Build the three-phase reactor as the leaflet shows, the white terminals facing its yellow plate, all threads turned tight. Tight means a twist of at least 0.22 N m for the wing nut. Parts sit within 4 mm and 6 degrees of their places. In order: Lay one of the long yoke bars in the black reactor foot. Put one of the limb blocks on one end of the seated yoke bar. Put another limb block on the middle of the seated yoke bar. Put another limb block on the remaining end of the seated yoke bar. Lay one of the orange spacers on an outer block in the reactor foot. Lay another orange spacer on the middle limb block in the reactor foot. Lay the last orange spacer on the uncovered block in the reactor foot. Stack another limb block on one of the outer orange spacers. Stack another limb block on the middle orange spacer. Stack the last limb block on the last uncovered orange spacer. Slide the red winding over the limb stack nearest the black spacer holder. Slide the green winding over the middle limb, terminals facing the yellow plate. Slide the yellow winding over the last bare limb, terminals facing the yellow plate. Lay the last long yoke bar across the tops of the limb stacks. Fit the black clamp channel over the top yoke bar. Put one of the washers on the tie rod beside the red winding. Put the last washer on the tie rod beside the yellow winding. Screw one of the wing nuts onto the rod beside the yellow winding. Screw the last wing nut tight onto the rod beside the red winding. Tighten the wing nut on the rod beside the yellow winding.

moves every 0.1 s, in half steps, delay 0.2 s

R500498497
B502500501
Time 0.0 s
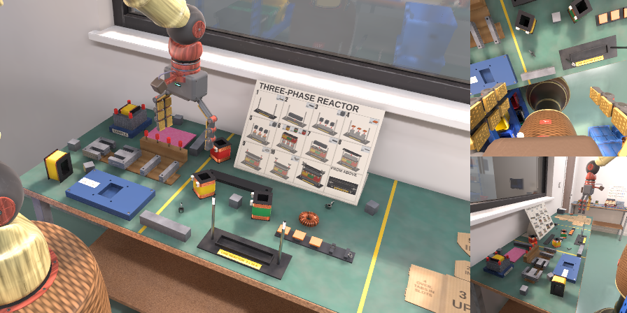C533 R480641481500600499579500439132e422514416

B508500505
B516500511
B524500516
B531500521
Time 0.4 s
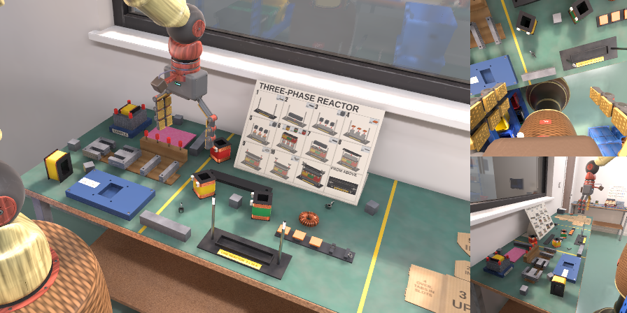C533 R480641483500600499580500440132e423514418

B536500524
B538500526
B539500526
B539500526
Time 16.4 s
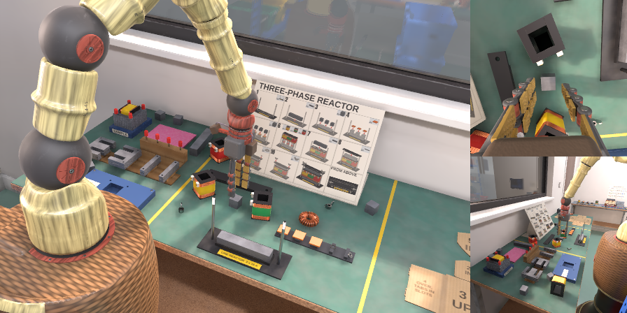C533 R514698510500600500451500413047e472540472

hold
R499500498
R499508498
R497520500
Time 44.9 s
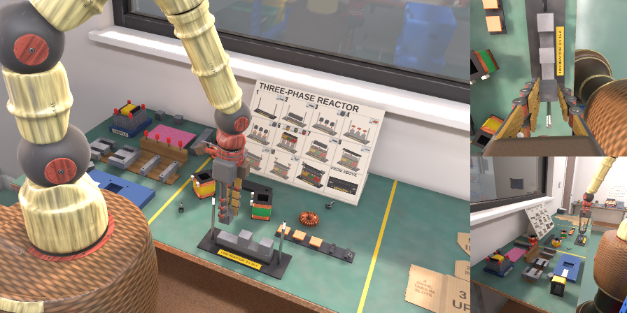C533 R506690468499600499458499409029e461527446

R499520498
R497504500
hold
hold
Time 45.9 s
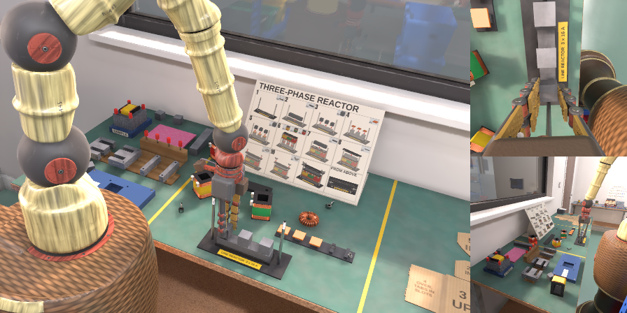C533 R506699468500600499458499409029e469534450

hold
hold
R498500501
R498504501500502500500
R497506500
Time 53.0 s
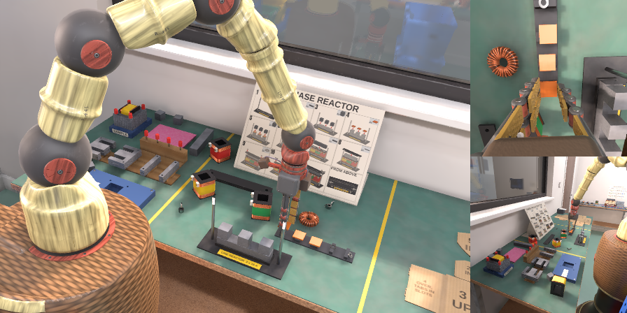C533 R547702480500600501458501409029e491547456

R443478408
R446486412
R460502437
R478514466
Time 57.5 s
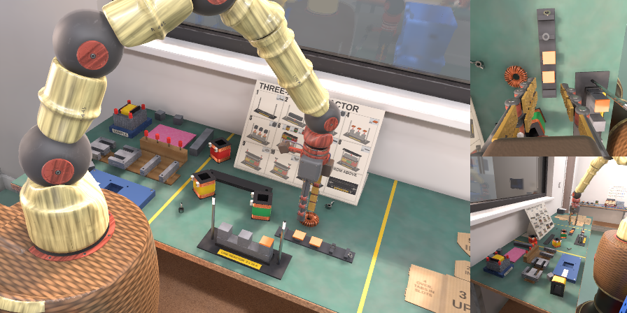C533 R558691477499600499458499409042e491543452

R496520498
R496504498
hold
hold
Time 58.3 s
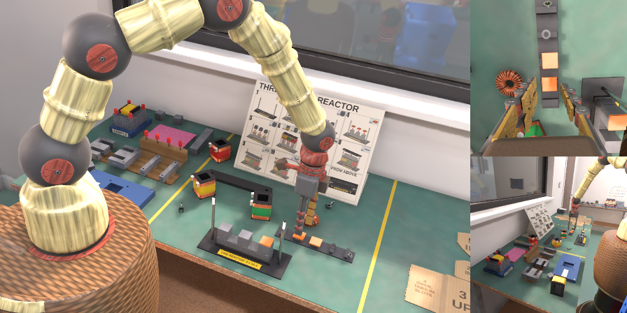C533 R558702477500600500458500409042e496550454

R496524498
R499516498
R496506498
hold
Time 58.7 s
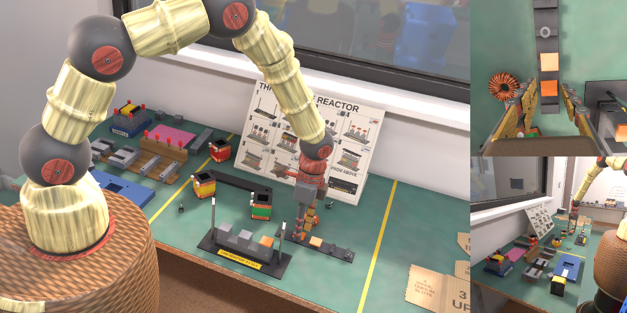C533 R558708477500600500458500409042e499554455

hold
R497496500502500499487
hold
hold
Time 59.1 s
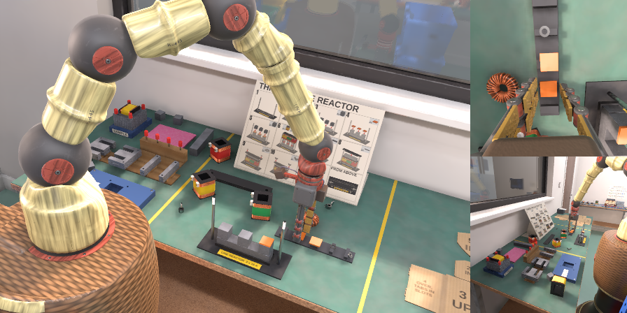C533 R558708476500600500458500409039e499554455

hold
hold
R499498498500500500495
hold
hold
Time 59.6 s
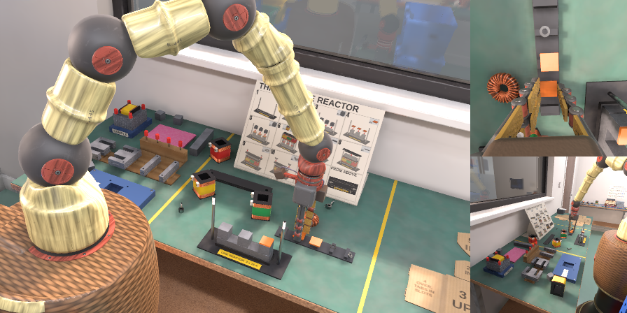C533 R558708477500600501458501409029e499554455

hold
R497480500
R492460496
R467440488
R436436477
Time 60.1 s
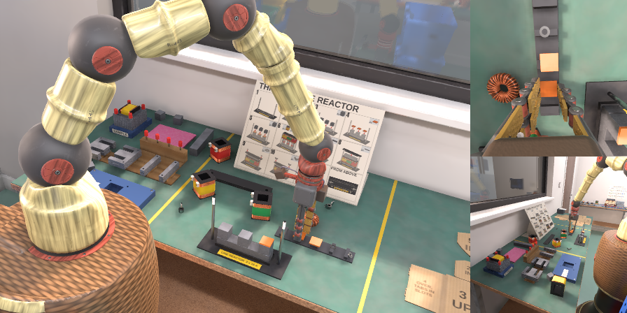C533 R558708476500600501458500409029e499554454

R412442470498500501500
R399452465
R395460463
R395466463498500501500
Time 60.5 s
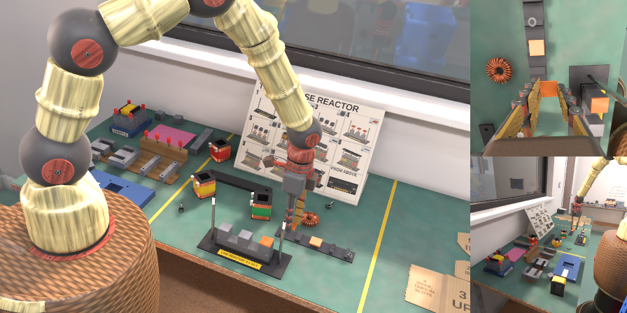C533 R547696473501600501458501409029e488542450

R400480464
R411498468
R445518479
R481528492
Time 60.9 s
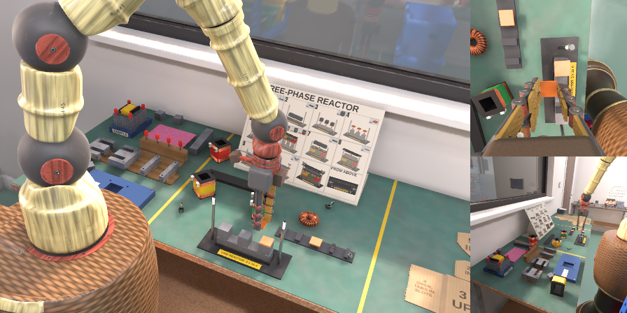C533 R526689465501600500458500409029e473531445

R499520498
R500506500
hold
hold
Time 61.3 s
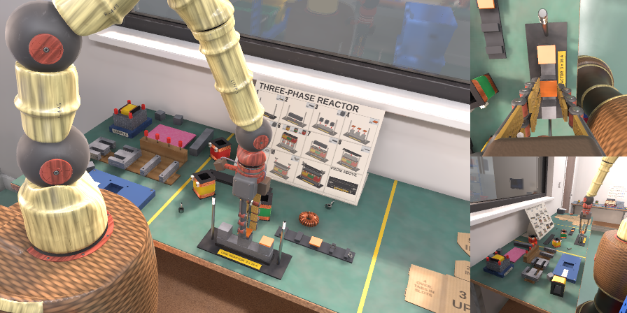C533 R519694463500600499458499409029e473533445

hold
hold
hold
R499502498
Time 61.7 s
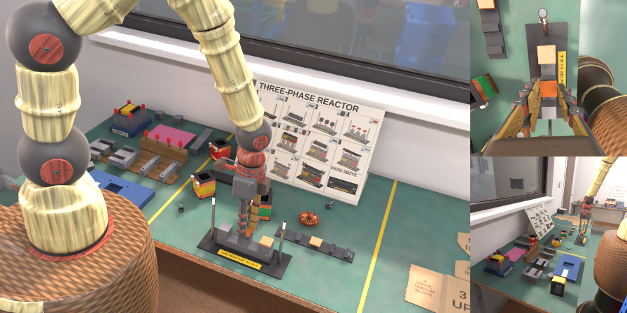C533 R519694463500600500458500409029e473532445

R497504500
R497506500
R497504500
hold
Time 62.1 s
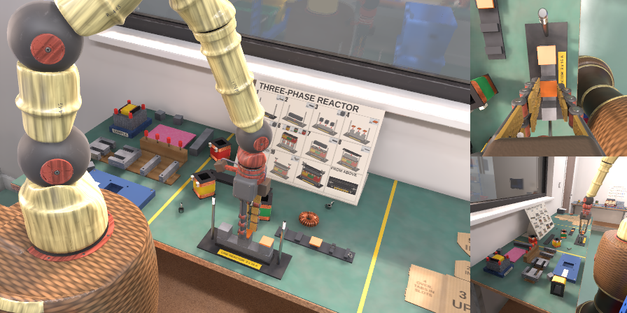C533 R519695463500600500458500409029e473533446

R499498498
hold
hold
R497498500500500500513
hold
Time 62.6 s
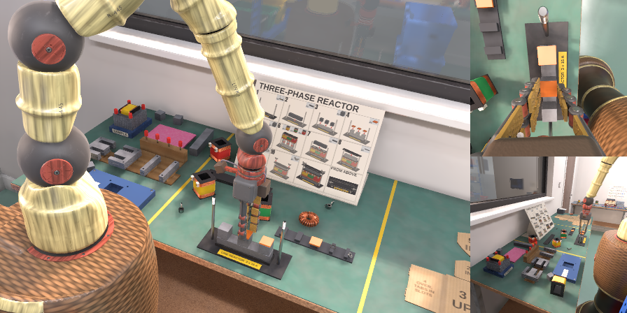C533 R519696463500600500458500409029e474534446

hold
hold
hold
hold
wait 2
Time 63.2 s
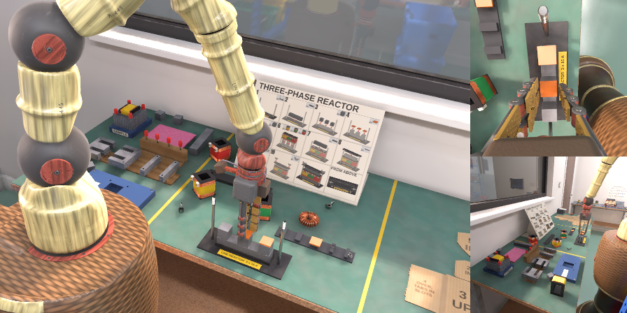C533 R519696463500600500458500409039e474534446

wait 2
R499482498
R499464498
R497434500
R501414502
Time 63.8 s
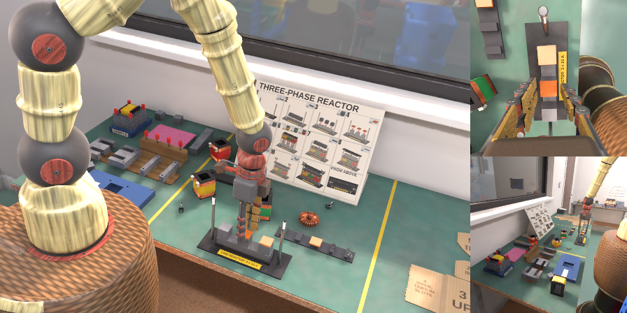C533 R519695463500600500458500409042e474533446

R532418505
R564438510
R592468517
R603490518
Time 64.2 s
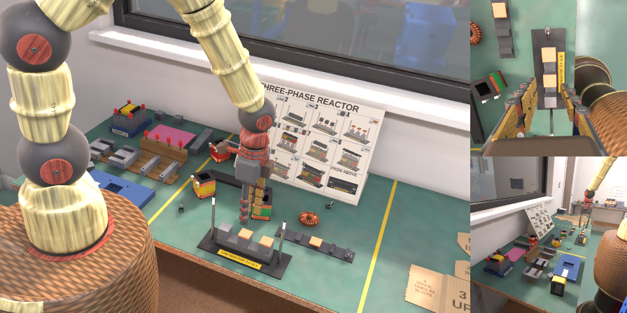C533 R521680463501600500458500409042e465526442

R605504517
R604506515
R601508515
R598516514
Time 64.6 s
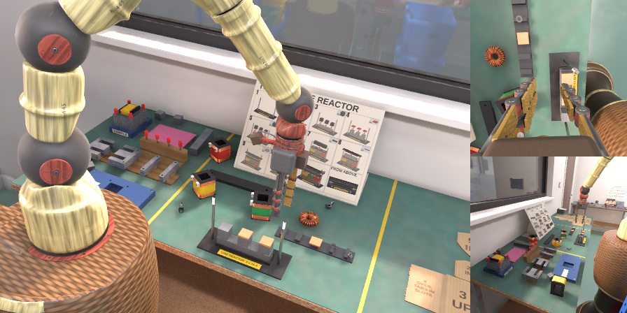C533 R542677467499600500458499409042e476530444

R587536513
R571560513
R541580506
R514586502
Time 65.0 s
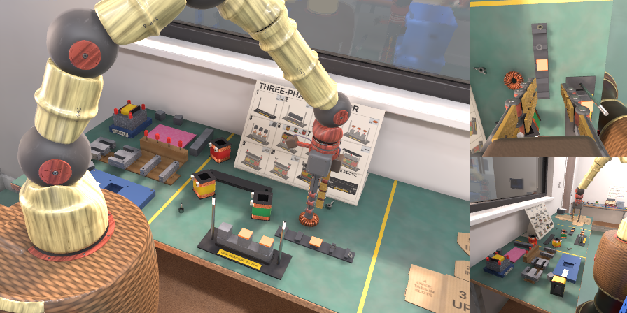C533 R563682470499600500458499409042e491540448

R496570498
R493544498
R496518498
hold
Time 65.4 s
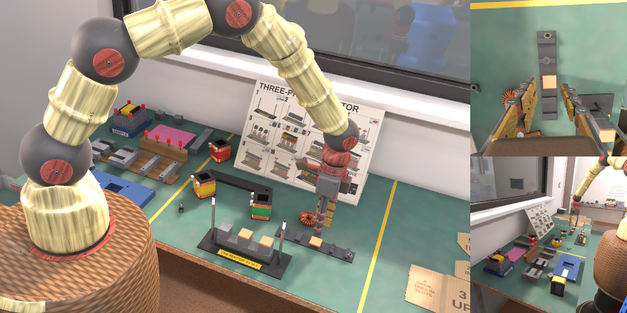C533 R569699471499600499458499409042e501552450

hold
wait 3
R496496501
hold
hold
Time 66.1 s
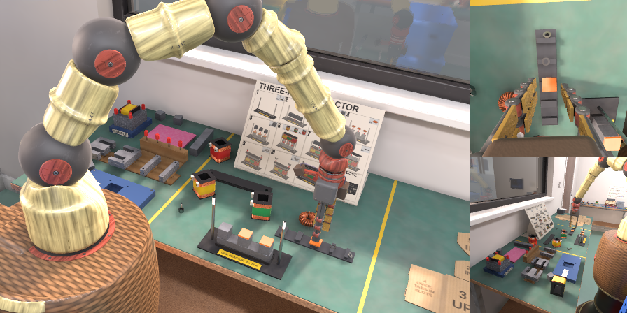C533 R569701471500600500458500409042e502554451

hold
R496502498
R496510498
R495522497
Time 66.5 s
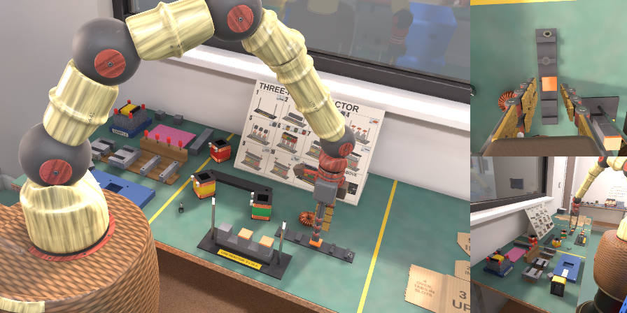C533 R569701471500600500458500409042e502553451

R496528498502500499497
R497524500
R497514500
R497506500
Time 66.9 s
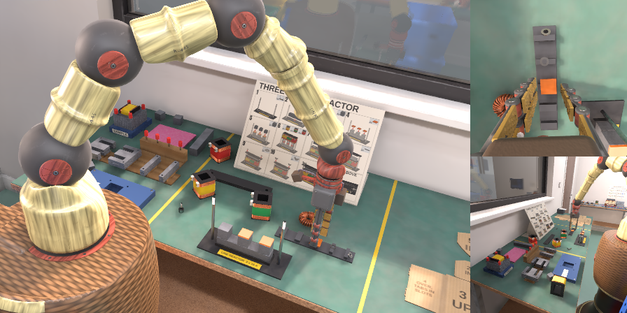C533 R568707471500600500458500409042e503556451

hold
R499496498
R499496498500500500487
hold
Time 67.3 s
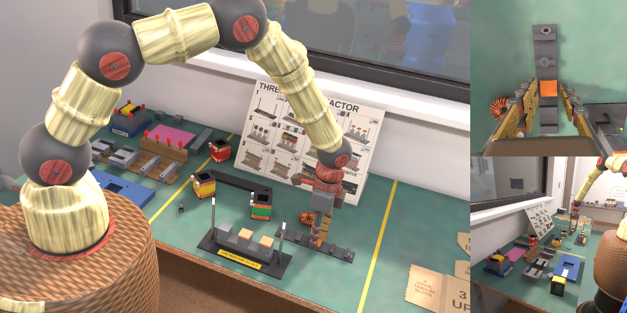C533 R568709471500600500458500409039e504558451

hold
hold
hold
R497496500500500500495
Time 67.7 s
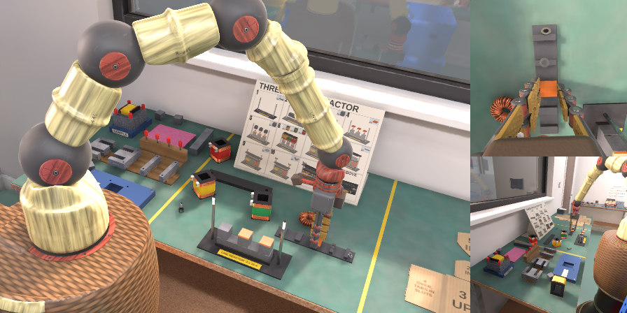C533 R568709471500600500458500409029e504558451

hold
hold
R497480500
R496458498
R492426499
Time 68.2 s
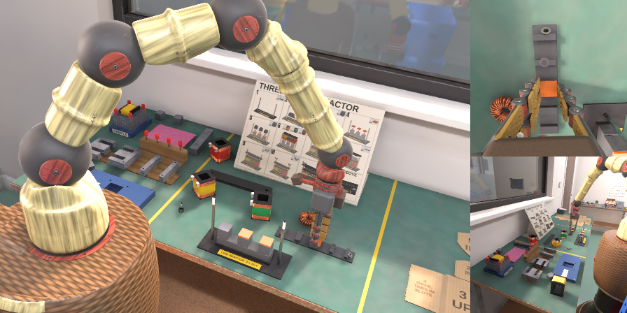C533 R568708471500600500458500409029e504558451

R478410497
R445422498
R408450496
R387480495498500501500
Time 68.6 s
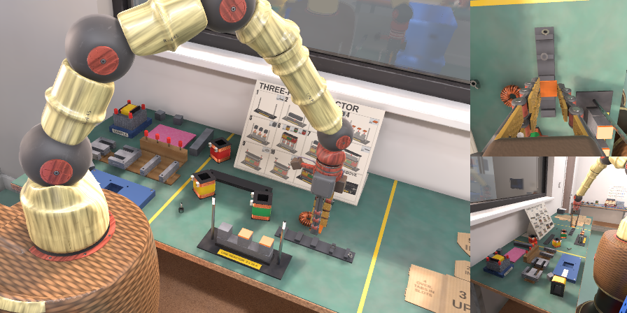C533 R566694471501600501458501409029e498549449

R385492496
R382500496
R384500495
R384502495
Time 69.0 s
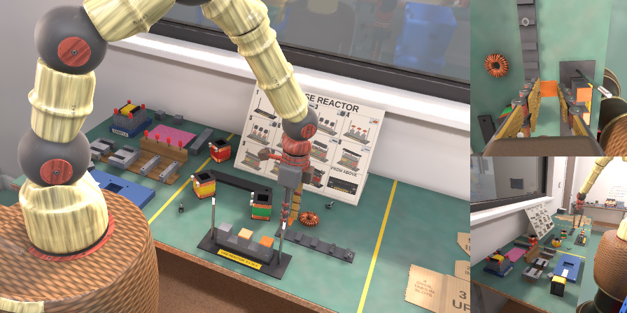C533 R543690470501600500458500409029e484538448

R384502495
R386500498
R395502496
R425510495500500503500
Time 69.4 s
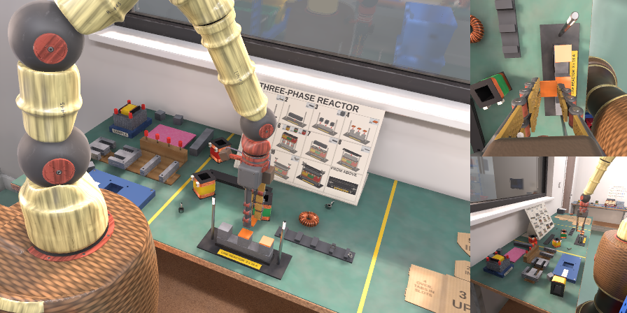C533 R519691469501600500458500409029e472532448

R459520497
R487516500
R497506500
hold
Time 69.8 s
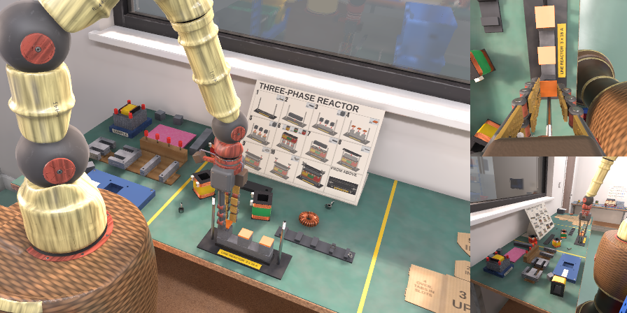C533 R506694469500600499458499409029e465530448

hold
hold
hold
hold
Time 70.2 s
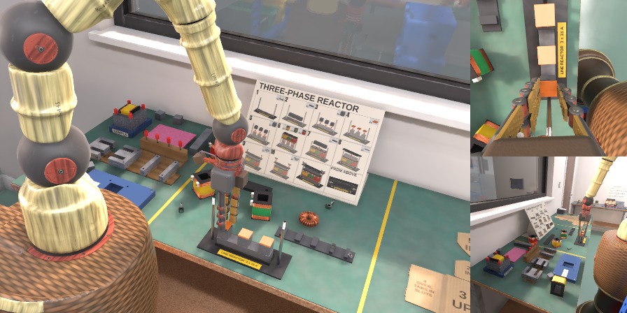C533 R506694469500600500458500409029e466530449

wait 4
R500500500
R500504500
R499506498
R499504498
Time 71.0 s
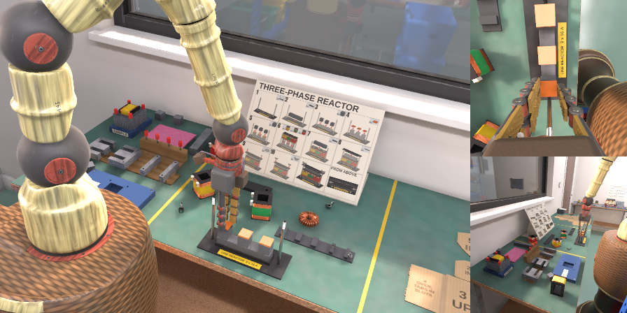C533 R506694469500600500458499409029e466531449

hold
hold
R497498500500500500513
hold
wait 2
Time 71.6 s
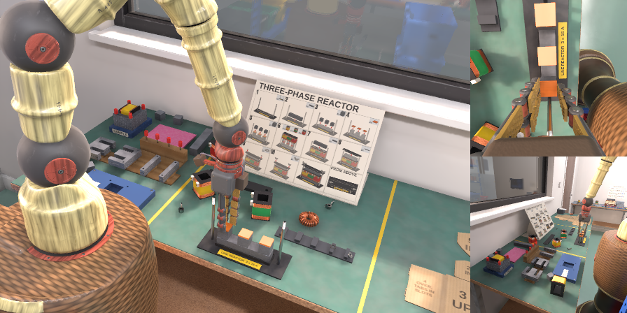C533 R506696469500600500458499409029e467531449

hold
hold
hold
hold
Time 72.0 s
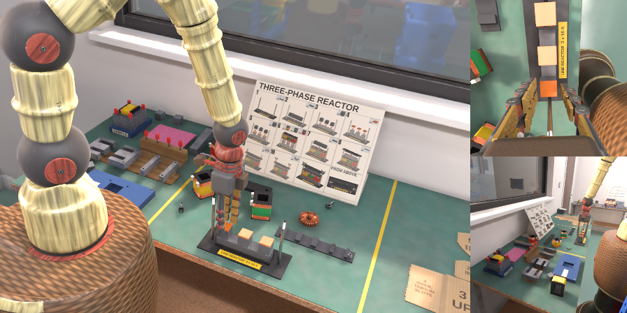C533 R506696469499600500458499409042e467532449

R499480498
R499458498
R499424498502494499500
R496400501502484499500
R492390516503476498500
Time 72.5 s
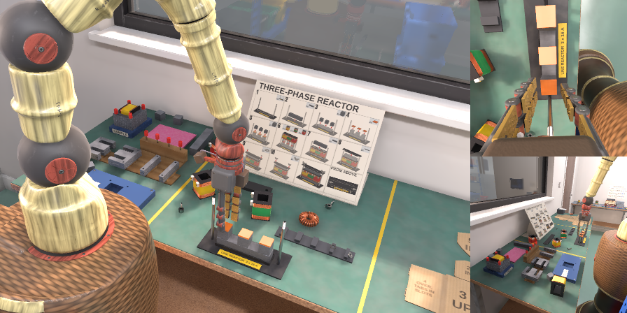C533 R506692469500600500458499409042e465529448

R487398536504470499500
R478432569504466499500
R470470598504464499500
R463502611504464499500
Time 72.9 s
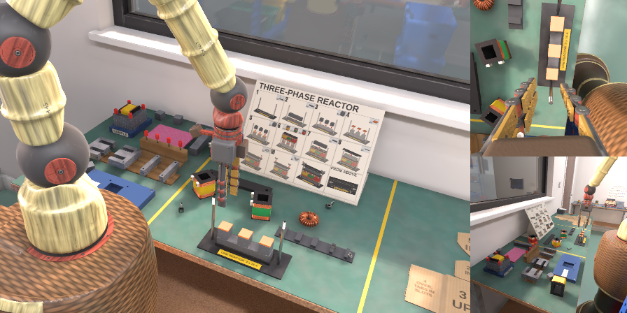C533 R505672472501600502472502404042e449519440

R464516613504466499500
R463520611506468498500
R461520609506468498500
R460520608508466497500
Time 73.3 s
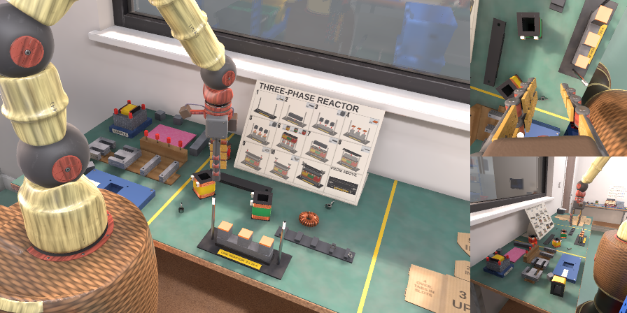C533 R499670494502600504497505400042e447520447

R461522609508466497503
R463522611508468497500
R463522611506468498500
R464520610506468498500
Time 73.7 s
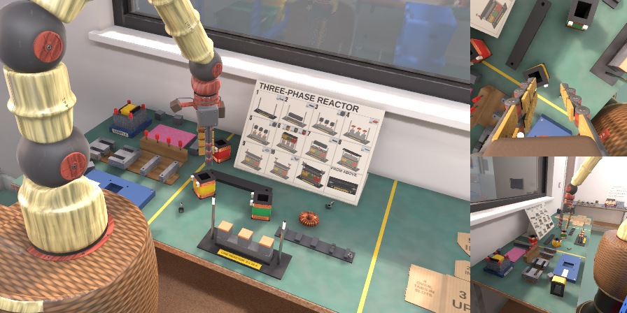C533 R491674517503600508520507402042e449524459

R464520610508466497500
R464520610506468495500
R463522608506468495500
R461522609506468495500
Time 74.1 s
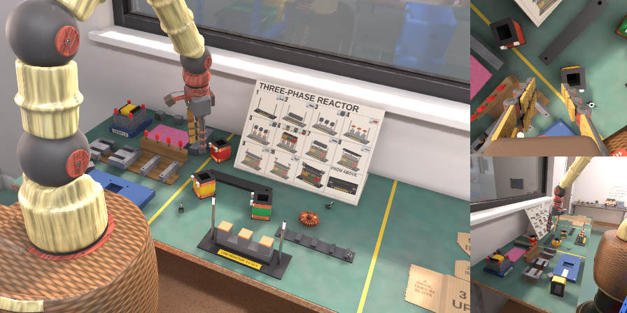C533 R484679540503599511542509410045e449530473

R463522608506468495500
R464520610505468493500
R464520610507466492500
R464520610508466494500
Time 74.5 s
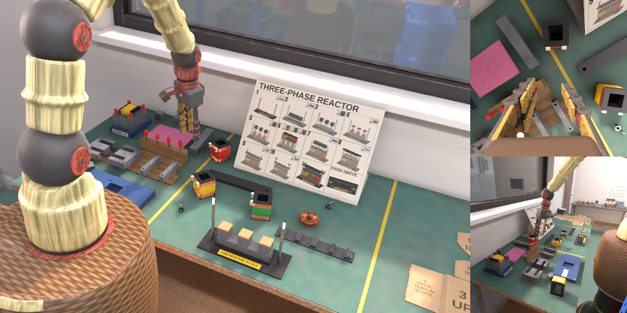C533 R477684563504599515562509422045e447537487

R465520607506468495500
R466520608505468493500
R466522608505468491500
R464522610507468492500
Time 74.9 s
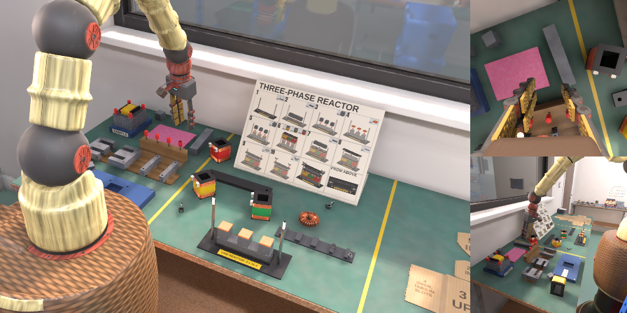C533 R470688586505598518579508439045e445547500

R465520607507468492503
R466518606505468491500
R467520597504470492500
R476522573503480495500
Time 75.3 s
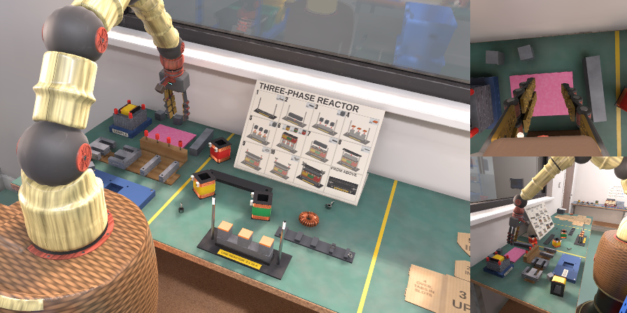C533 R463693609506597522591504458045e441560513

R488520543505488496500
R495510517
hold
R500496497
